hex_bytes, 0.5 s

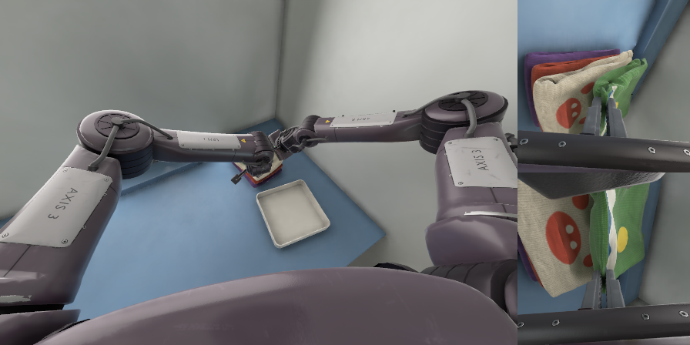R 51 558 542, -32 76 56, -51 -64 57, 6. L -38 558 472, -17 72 67, -57 -63 53, 7. Base. Camera 687, 0 81 59, 100 0 0

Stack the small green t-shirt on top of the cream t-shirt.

8056CE801800800800F218166C77EF800800800F2A800800800
